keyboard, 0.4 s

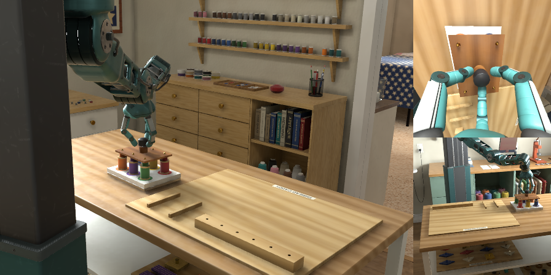R -195 434 1478, 8 98 15, 96 -12 24, 37, tips 0 -27 153, 23 13 152, -23 13 152. Base. Camera 1404, 1 27 96, 100 -2 0

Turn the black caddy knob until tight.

> i2 q14 l1 x9 thumb 0 7 0 index -3 -2 0 middle 4 -2 0
